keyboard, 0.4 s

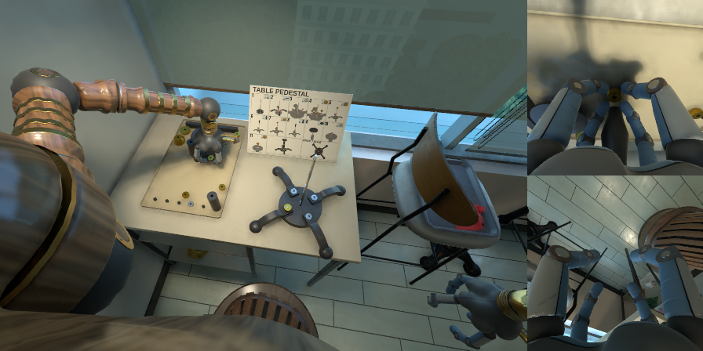R 558 768 30, 0 100 0, -95 0 31, 80, tips 0 -50 179, 50 0 179, 0 50 179, -50 0 179. L -244 814 633, -18 98 1, 63 12 -77, 38, tips 0 29 179, 29 0 179, 0 -29 179, -28 0 179. Base. Camera 1702, 0 84 55, 100 0 0

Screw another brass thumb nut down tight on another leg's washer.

R> x1 L> f2 x9 thumb 0 -6 0 index -6 0 0 middle 1 5 1 ring 5 0 0
